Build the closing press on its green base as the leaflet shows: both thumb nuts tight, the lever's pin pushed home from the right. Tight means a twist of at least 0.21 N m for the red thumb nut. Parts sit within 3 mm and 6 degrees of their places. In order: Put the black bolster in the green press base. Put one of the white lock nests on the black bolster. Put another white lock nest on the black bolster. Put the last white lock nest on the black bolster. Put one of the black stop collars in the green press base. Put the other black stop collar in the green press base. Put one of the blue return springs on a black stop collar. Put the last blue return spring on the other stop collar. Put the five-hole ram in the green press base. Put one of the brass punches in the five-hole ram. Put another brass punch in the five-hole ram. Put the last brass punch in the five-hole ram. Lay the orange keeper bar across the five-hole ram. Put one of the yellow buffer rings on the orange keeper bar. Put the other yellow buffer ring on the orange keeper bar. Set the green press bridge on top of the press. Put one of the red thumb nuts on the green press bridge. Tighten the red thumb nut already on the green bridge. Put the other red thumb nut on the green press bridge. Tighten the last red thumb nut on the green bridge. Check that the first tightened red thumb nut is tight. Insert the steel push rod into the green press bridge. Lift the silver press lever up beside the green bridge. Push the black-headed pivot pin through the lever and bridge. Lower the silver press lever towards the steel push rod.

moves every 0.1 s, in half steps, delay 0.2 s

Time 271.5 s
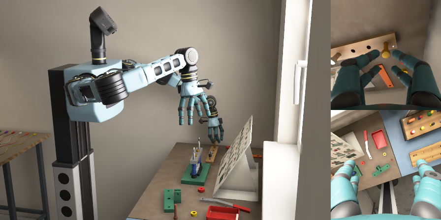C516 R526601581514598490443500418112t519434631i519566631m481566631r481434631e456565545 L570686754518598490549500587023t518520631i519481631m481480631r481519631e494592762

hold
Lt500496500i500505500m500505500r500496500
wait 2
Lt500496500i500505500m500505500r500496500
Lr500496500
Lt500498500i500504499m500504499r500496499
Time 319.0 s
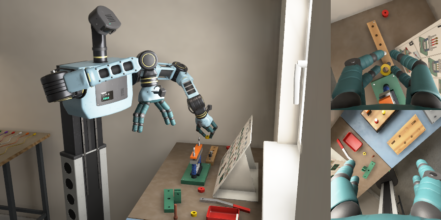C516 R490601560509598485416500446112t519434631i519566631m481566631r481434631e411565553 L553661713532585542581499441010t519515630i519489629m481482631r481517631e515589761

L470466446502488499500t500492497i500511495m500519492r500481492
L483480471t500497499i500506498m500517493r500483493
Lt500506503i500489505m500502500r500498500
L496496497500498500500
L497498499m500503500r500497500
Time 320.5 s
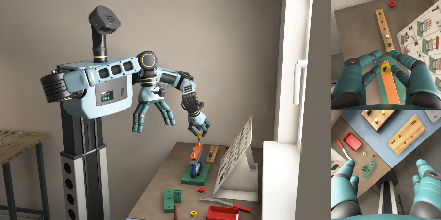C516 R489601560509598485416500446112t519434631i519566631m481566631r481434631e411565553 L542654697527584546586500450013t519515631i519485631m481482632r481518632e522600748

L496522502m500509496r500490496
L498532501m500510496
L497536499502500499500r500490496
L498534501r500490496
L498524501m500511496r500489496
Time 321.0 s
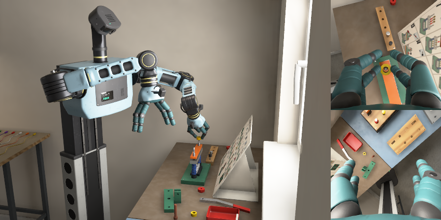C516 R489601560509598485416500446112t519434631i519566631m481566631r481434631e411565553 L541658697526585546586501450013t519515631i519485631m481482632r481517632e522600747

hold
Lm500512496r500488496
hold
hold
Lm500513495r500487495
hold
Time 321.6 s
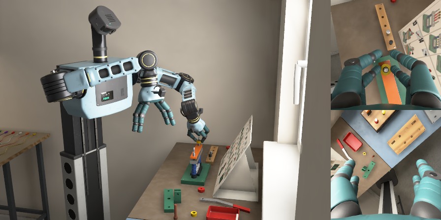C516 R489601560509598485416500446112t519434631i519566631m481566631r481434631e411565553 L541661697527584547586501450013t519515631i519485631m481483632r481517631e522602746

Lm500514495
Lr500486495
Lm500515495
Lr500485495
Lm500515494
Lm500516494
Lr500484494
hold
L499500503498500501500m500517494
L499502503r500483494
L499504503m500517493
L498508501r500482493
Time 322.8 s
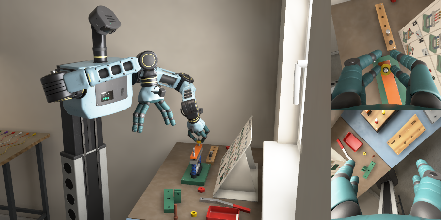C516 R489601560509598485416500446112t519434631i519566631m481566631r481434631e411565553 L541662697526584547586501450013t519515631i519485631m481483632r481517632e522602747

L498508501m500518493
L497508499
Lr500481493
Lm500519492r500481492
L498500501
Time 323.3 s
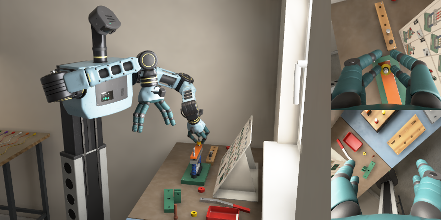C516 R489601560509598485416500446112t519434631i519566631m481566631r481434631e411565553 L541663697526585547586501450013t519515631i519485631m481483632r481517632e522602747

Lr500480492
hold
Lm500520492
L498504501r500479491
L498510501
L498512501m500521491
hold
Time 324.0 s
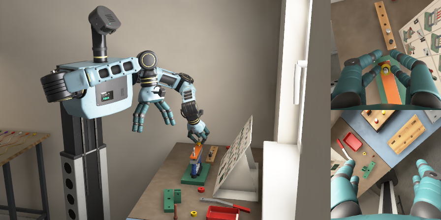C516 R489601560509598485416500446112t519434631i519566631m481566631r481434631e411565553 L541664697526585546586501450013t519515631i519485631m481483632r481517632e522602747

L498504501r500478490
hold
Lm500522491
Lr500477490
Lt500506501i500493500m500516492r500483492
Lt500518500i500481500m500503495r500496495
Lt500518500m500500495r500500495
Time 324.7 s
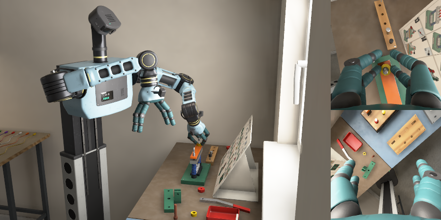C516 R489601560509598485416500446112t519434631i519566631m481566631r481434631e411565553 L541665697526585546586501450013t519515631i519485631m481483632r481517631e522603746

Lm500497496r500503496
Lm500495498r500505498
Lm500493500r500508500
Lm500490503r500511503
Lm500489503r500511503
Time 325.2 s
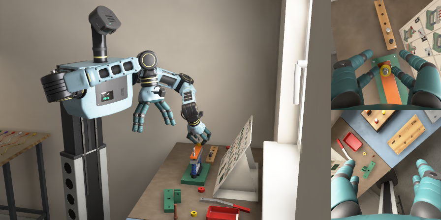C516 R490601560509598485416500446112t519434631i519566631m481566631r481434631e411565553 L541665697526585546586501450049t519533631i519467631m481480627r481519627e522603746

L497496499r500509503
L494474489498502501500
L495446478496508502500m500497501
L516414465492532506500
L542390456488560511500
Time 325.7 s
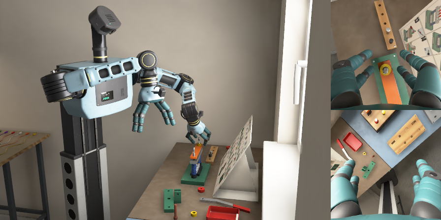C516 R490601560509598485416500446112t519434631i519566631m481566631r481434631e411565553 L541663696526585546586501449051t519534631i519467631m481468630r481533631e522602746

L565378451483582515500
L579376448481594521500
L588380443483602524500
L595388440485608528500
L598398436489612531500
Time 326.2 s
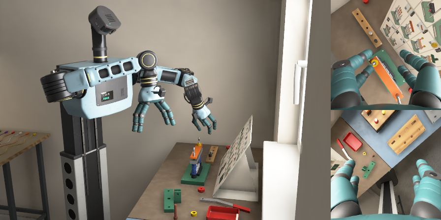C516 R489601560509598485416500446112t519434631i519566631m481566631r481434631e411565553 L550644687533591527560502420051t519534631i519467631m481466631r481533631e523594749

L595412435492610529500
L580432445495594525500
L559452458498572519500
L535472475498544510500
L516486487
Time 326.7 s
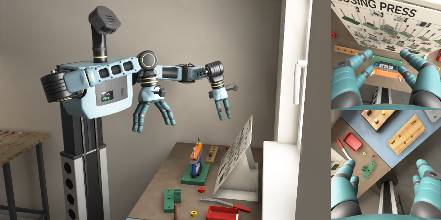C516 R490601560509598485416500446112t519434631i519566631m481566631r481434631e411565553 L569625675521598499490501401051t519534631i519466631m481466631r481533631e527590743

hold
hold
hold
L497500499500500500500
R497504499 L497504499
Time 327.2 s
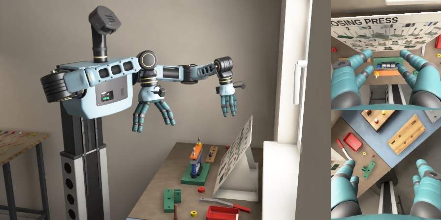C516 R489601560509598485416500446112t519434631i519566631m481566631r481434631e411565553 L574621671516599495471500404051t519534631i519466631m481466631r481533631e529590739

R497514499e503516501 L496514500e501514497
R496530500e503532501 L496530502e501530497
R496548502e503548501 L496548502e501546497
R498562501e502558499 L498562501e501556497
R498564501e503558501 L498562501e501558497
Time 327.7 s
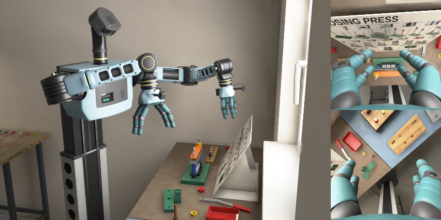C516 R489604560509598485416500446112t519434631i519566631m481566631r481434631e411567553 L573625671516599495471500404051t519534631i519466631m481466631r481533631e529591739

R498564501e502560499 L498562501e501560497
R496556502e503558501 L498556501e501558497
R496556502e503558501 L496556500e502558495
R496554500e503558501 L496554500e502558495
R497552499e503556501 L497552499e502558495
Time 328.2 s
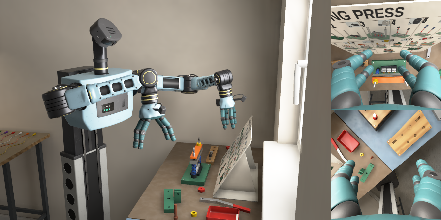C516 R490617560509598485416500446112t519434631i519566631m481566631r481434631e411578553 L574637671516599495471500404051t519534631i519466631m481466631r481533631e529603739

R497542499e505552502 L498542501e503554494
R498526501
hold
hold
hold
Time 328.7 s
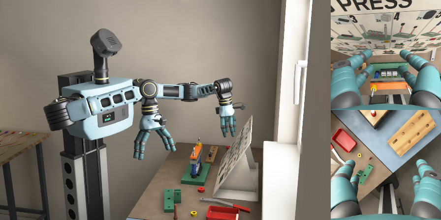C516 R490625560509598485416500446112t519434631i519566631m481566631r481434631e411589553 L574646671516599495471500404051t519534631i519466631m481466631r481533631e529613739

R510524511496490497500t500505500i500495500m500495500r500505500
R526550520493478495500t500512500i500488500m500488500r500512500
R547584534489462492500t500512500r500512500
R561606543486452487500t500511500i500489500m500489500r500511500
R571624551485444483500t500511500i500489500m500489500r500511500
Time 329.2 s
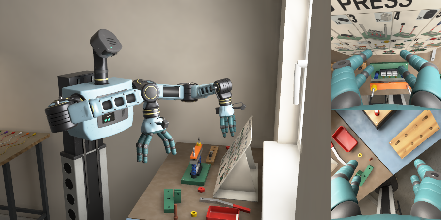C516 R492630561512598484420500440101t519442631i519559632m481559632r481441632e412590553 L573646671516599495471500404051t519534631i519466631m481466631r481533631e529614739

R576632555485440481500t500511500i500489500m500489500r500511500
R577636557487438480500t500511500i500489500m500489500r500511500
R577638557488436477500t500511500i500489500m500489500r500511500
R577638557492436475500t500511500i500489500m500489500r500511500
R577638557493436474500t500511500i500489500m500489500r500511500e537564519
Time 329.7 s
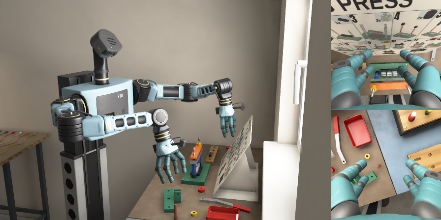C516 R508655571528594482449499414070t519458631i519544631m481544631r481456631e419600554 L574646671516599495471500404051t519534631i519466631m481466631r481533631e529614739

R573632554493440474500t500512500i500488500m500488500r500512500e537564524
R568622548496444475500t500505500i500488500m500488500r500512500
R554598540498454479500t500506500i500495500m500495500r500505500
R538574530498466483500t500502499i500498499m500498499r500502499
R523544518499480489500t500507498i500493498m500493498r500507498
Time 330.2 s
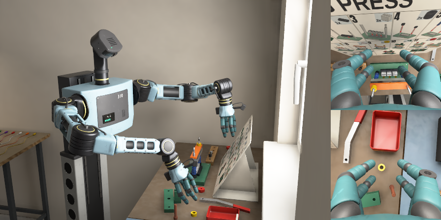C516 R524682582547588494488500401039t519473631i519528632m481528632r481472632e427613559 L574646671516599495471500404051t519534631i519466631m481466631r481533631e529614739

Rt500501500i500498500m500498500r500502500
Rt500503500i500494499m500494499r500506499
R498502501501498497500t500498501i500501501m500501501r500499501
Rr500499500
hold
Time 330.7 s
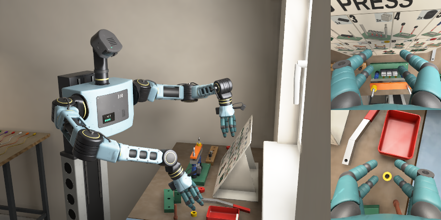C516 R528689585552585500500500400030t519477631i519523631m481523631r481477631e430619561 L574646671516599495471500404051t519534631i519466631m481466631r481533631e529614739

Ri500501500m500501500
R497508499
R498528496
R498542496
R498544496
R497534499
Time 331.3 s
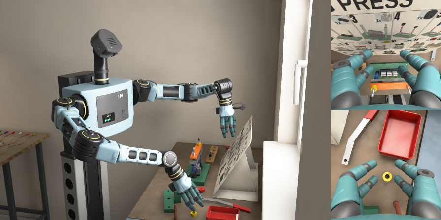C516 R528691585553585500500500400033t519476631i519525631m481525631r481475631e430620562 L574646671516599495471500404051t519534631i519466631m481466631r481533631e529614739

R497520499
hold
hold
R497500499
hold
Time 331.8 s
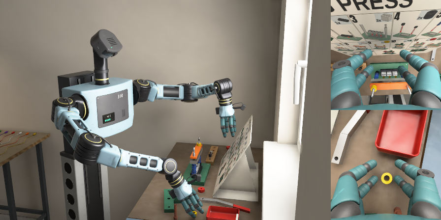C516 R528697585553585500500500400033t519476631i519525631m481525631r481475631e431623563 L574646671516599495471500404051t519534631i519466631m481466631r481533631e529614739

hold
hold
R496498497
hold
R496498497
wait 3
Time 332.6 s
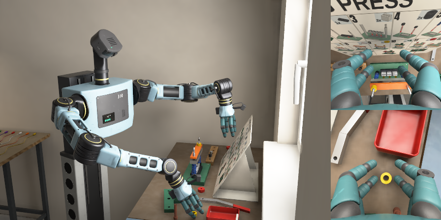C516 R528698584553585500500500400033t519476631i519525631m481525631r481475631e431623563 L574646671516599495471500404051t519534631i519466631m481466631r481533631e529614739

Rt500505500i500495500m500495500r500510500
hold
Rt500505500i500495500m500495500r500505500
Rt500505500i500495500m500495500r500504500
Rt500505500i500495500m500499500r500501500
Rt500502499i500496499m500496499r500505499
Rt500505497i500491496m500489496r500512496
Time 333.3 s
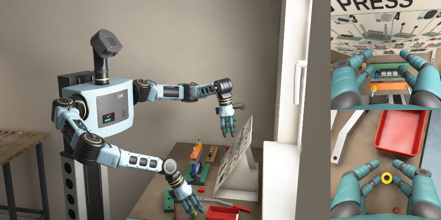C516 R528697584553585500500500400022t519481631i519519631m481520631r481482631e431623563 L574646671516599495471500404051t519534631i519466631m481466631r481533631e529614739

Rt500509495i500485493m500482492r500519492
R497486504500498500500t500510496i500484493m500480492r500520491
R497460508500496500500t500508497i500487494m500479491r500521490
R500438534500486500500t500504499i500493497
R501426572500472500500t500498501i500503501m500488496r500512495
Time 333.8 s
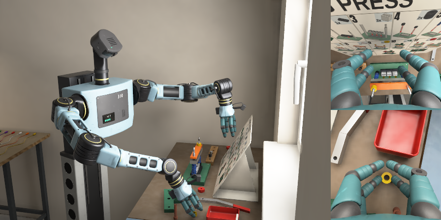C516 R528697585553585500500500400000t519492627i519505626m481518630r481485631e430622562 L574646671516599495471500404051t519534631i519466631m481466631r481533631e529614739

R504424608500456500500t500492503i500511504m500497499r500503499
R504422631500446500500
R505422641500442500500t500496501i500506502m500494498r500506498
R506422646500440500500t500504498i500495498m500486495r500514495
R506422648500440500500t500510496i500485494m500478492r500521491
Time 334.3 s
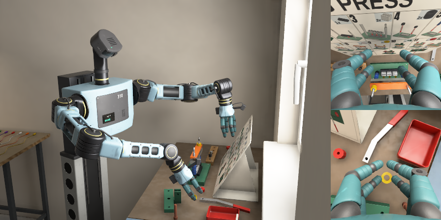C516 R529684599552585510520500402009t519486629i519511628m481519631r481484631e433617563 L574646671516599495471500404051t519534631i519466631m481466631r481533631e529614739

R506422648503440501500t500510496i500485493m500478491r500522490
R506422648503440501500t500506498i500490495r500521490
R506422648503440501500t500501500i500498499m500483493r500517492
R506424643502440499500t500495502i500507503m500493498r500507497
R504428635502444499500t500492503i500512504m500497499r500503499
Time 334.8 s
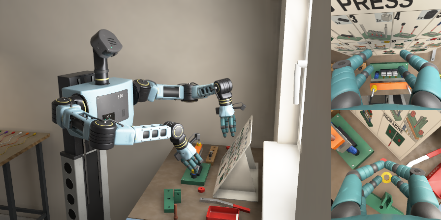C516 R531668629543585530558500419000t519492627i519504625m481518630r481485631e443612570 L574646671516599495471500404051t519534631i519466631m481466631r481533631e529614739

R503438615502452499500i500510504
R502450591502462499500t500499500i500501500m500491497r500510496
R500466561502474499500t500507497i500490496m500483494r500518493
R497480533t500511495i500484493m500478491r500522490
hold
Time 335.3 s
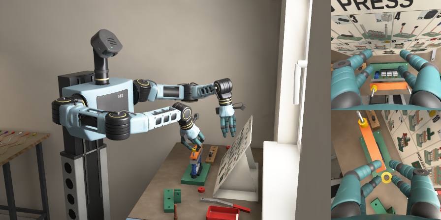C516 R532655655529585544583500445013t519485630i519513629m481519631r481484631e455608584 L574646671516599495471500404051t519534631i519466631m481466631r481533631e529614738

R497496504t500504498i500493496m500479491
Rt500498501i500503501m500488495r500512495
Rt500492503i500511504m500497499r500503499
R496500502
R495502507t500496502i500506503m500493498r500506498
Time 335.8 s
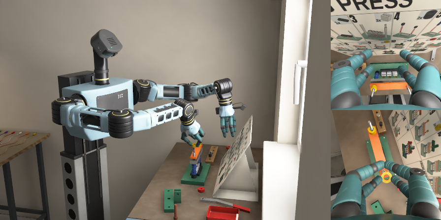C516 R532653659526585546587500450000t519491627i519504625m481518630r481485630e456608587 L574646671516599495471500404051t519534631i519466631m481466631r481533631e529614738

R496502513501500497500t500505498i500493497m500485494r500515494
R496504518503500496500t500511496i500484493m500478491r500522490
R495504516
R495502512i500491496
R497502506t500501500i500499500m500484494r500516493
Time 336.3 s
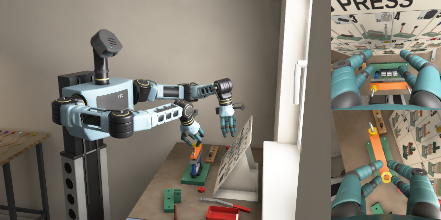C516 R532653661527584547587500450001t519490628i519507627m481518630r481485630e457608588 L574646671516599495471500404051t519534631i519466631m481466631r481533631e529614738

R497504504502500499500t500494502i500508503m500494498r500507498
R496510502t500492503i500512504m500498499r500503499
R496520500i500510503m500497499
R496530500t500501500i500501500m500490497r500509496
R497536499t500508497i500489496m500482494r500517493
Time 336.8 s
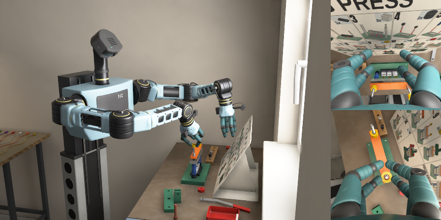C516 R532654663527584548587500450005t519488629i519509628m481519630r481484631e457609588 L574646671516599495471500404051t519534631i519466631m481466631r481533631e529614738

R497536499t500511495i500484493m500478491r500521490
R497524499
Rt500503499i500494497m500481492r500520491
Rt500497501i500503501m500489496r500511496
Rt500492503i500511504m500498499r500503499
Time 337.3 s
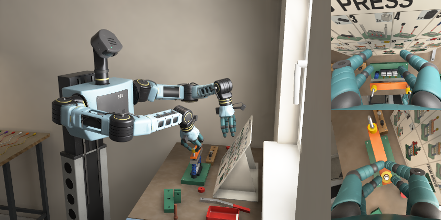C516 R532661663527583548587500450000t519492627i519504626m481517630r481485630e457612589 L574646671516599495471500404051t519534631i519466631m481466631r481533631e529614738

hold
Rt500496501i500506502m500494498r500506498
R496500497t500505499i500493498m500485495r500515495
R495500496t500511496i500484493m500478491r500521490
R495504496
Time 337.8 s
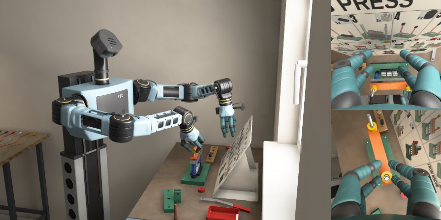C516 R532661663527583548587500450012t519485629i519513629m481519630r481484630e457612589 L574646671516599495471500404051t519534631i519466631m481466631r481533631e529614738

R496508497i500491496r500520491
R496510497t500499500i500499500m500485494r500515494
R497510499t500494503i500509504m500495499r500505499
R497506499t500492503i500512504m500497499r500502499
Rt500495502i500508503m500495499r500505499
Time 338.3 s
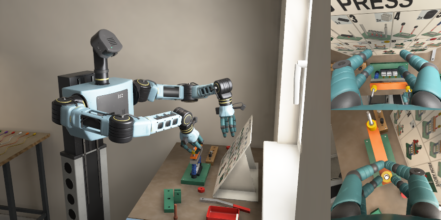C516 R532663662527583548587500450000t519492627i519504626m481518630r481486630e456613588 L574646671516599495471500404051t519534631i519466631m481466631r481533631e529614738

Rt500502499i500498499m500489496r500512496
Rt500508496i500488495m500483493r500518492
Rt500510496i500486494m500480492r500520491
Rt500506497i500490495m500481492r500519491
Rt500502499i500496498m500482493r500517492
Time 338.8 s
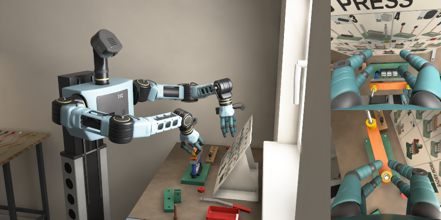C516 R532663662527583548587500450004t519488629i519509628m481518630r481485631e456614588 L574646671516599495471500404051t519534631i519466631m481466631r481533631e529614738

Rt500495502i500506502m500492497r500508497
R497506499t500492503i500511504m500498499r500502499
R497512499
R496512500t500500501i500502501m500491498r500509497
Rt500507497i500490496m500483494r500517493
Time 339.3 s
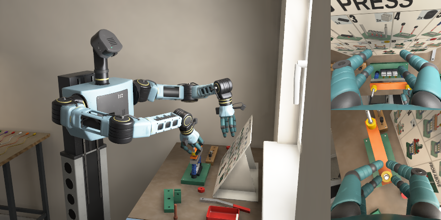C516 R532664662527583548587500450007t519487629i519510628m481518630r481484631e456614588 L574646671516599495471500404051t519534631i519466631m481466631r481533631e529614738

Rt500511495i500484492m500479491r500521490
Rt500508496i500487494
Rt500503499i500495497m500482492r500518492
Rt500497502i500504502m500491497r500509497
Rt500496502i500506502m500492497r500508497
Rt500492503i500511504m500498499r500501499
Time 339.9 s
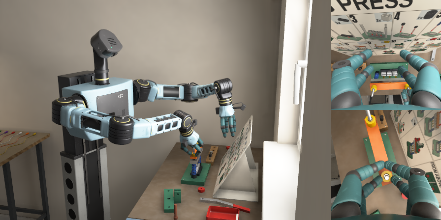C516 R531665662527583548587500450000t519492627i519504625m481517630r481486630e456614588 L574646671516599495471500404051t519534631i519466631m481466631r481533631e529614738

Rt500488502i500515504m500504500r500493500
Rt500488502i500515504m500506501r500491501
Rm500506501r500491501
hold
Rm500502500r500498500
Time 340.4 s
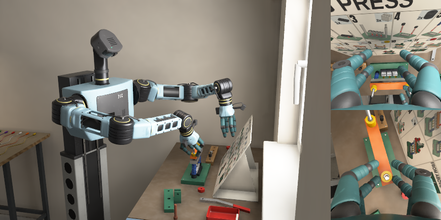C516 R531665662527583548587500450025t519478630i519520630m481521631r481479631e456614588 L574646671516599495471500404051t519534631i519466631m481466631r481533631e529614738

hold
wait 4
R494486492500502500500
R485464481
R470454455498516501500 L486502489500506500500
R446460422493536504500 L467510472501514502500
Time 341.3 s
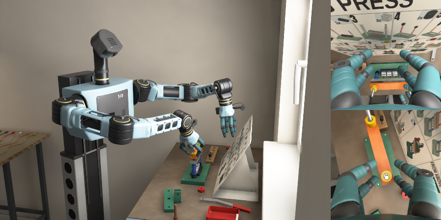C516 R531664661528583548586500450031t519476631i519524631m481524631r481476631e456613587 L574646671516599495471500404051t519534631i519466631m481466631r481533631e529614738

R427472394490556507500 L441520447502528504500
R412480374489568510500 L418530423503540505500
R408484365490576512500e416446411 L399538408503550505500
R407486363491578514500e412450422 L389544398503554505500
R406488362492580515500 L382546394504556507500
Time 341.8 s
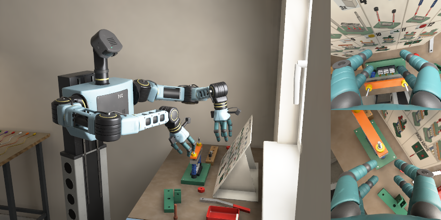C516 R520658643537587533567499426031t519476631i519524631m481524631r481476631e447606573 L564650662513599494456500410051t519534631i519466631m481466631r481533631e530616736

R406488362493580517500 L381546392505558506500
R405488360495580516500 L380546391505558506500
R407488359496580518500 L380546391505560504500
R407490359498580517500 L379546392505558504500
R408490361500582518500 L379546392505558504500
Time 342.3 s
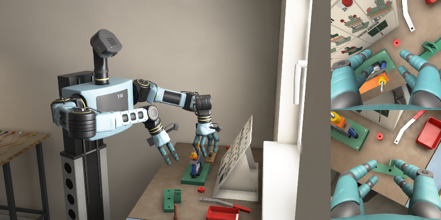C516 R502655615540591508518500402032t519476631i519524631m481524631r481476631e427598558 L541660641506600494424501434051t519534631i519466631m481466631r481533631e532622720

R408488361500582518500e397488475 L379546392505558504500
R408488361503582519500e399490483 L380546391506558503500
R408488361505580518500e397496488 L381548392506558503500
R410488360506580517500e402504494 L381550392505558502500
R411488363508578516500e408502500 L396564407504550500500
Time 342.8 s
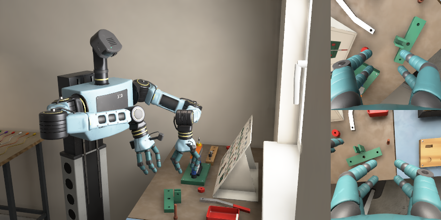C516 R484653586528595490463501407032t519476631i519524631m481524631r481476631e406596551 L517670618501600497405500470051t519534631i519466631m481466631r481533631e529627697

R415490371507574514500 L421588430503538501500
R427492389508564512500 L452596459500524500500
R444492414505552509500 L477588482
R462494443504536507500 L493564495
hold
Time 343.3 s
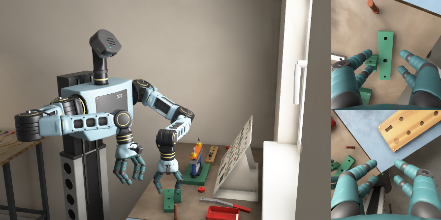C516 R466652558512598486421501438032t519476631i519524631m481524631r481476631e384597551 L500687602500600501400500500051t519534631i519466631m481466631r481533631e517632677

L501516502498500501500
hold
hold
hold
hold
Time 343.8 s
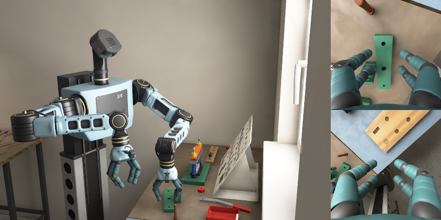C516 R463651554509599485416500446032t519476631i519524631m481524631r481476631e382598551 L500691602500600500400500500051t519534631i519466631m481466631r481533631e516634677

hold
L500498504
R501498506 L501498506
hold
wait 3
L504512495
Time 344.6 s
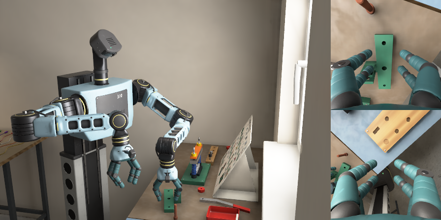C516 R463651554509598485416500446032t519476631i519524631m481524631r481476631e383598551 L500691602500600500400500500051t519534631i519466631m481466631r481533631e517634677

L506524490
L506534490
L504538495
L502536499
L499530503
hold
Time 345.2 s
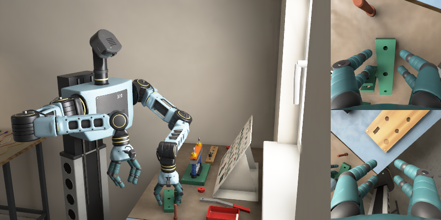C516 R464651554509598485416500446032t519476631i519524631m481524631r481476631e383598551 L501696600500600500400500500051t519534631i519466631m481466631r481533631e515635676

L499510503
hold
hold
hold
Lt500489500i500510500m500511500r500490500
